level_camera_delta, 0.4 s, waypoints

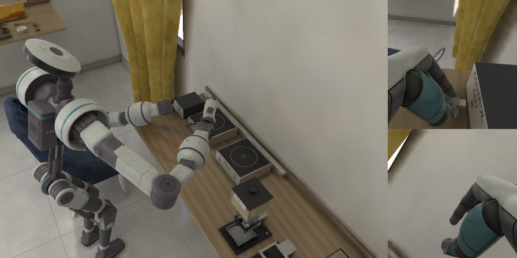R 109 1270 1490, 18 59 79, 27 -80 53, 16, tips 21 32 153, 23 83 155, 9 54 93. L -131 1516 1722, 48 81 34, 70 -11 -71, 0, tips 15 -44 152, 24 -73 155, 9 -56 79. Base. Camera 1561, 0 70 72, 100 0 0

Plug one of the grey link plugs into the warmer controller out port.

R500500500499500501501t500499500i500500499m500500499 L508498502498497502501t509467487i506533486m500501501
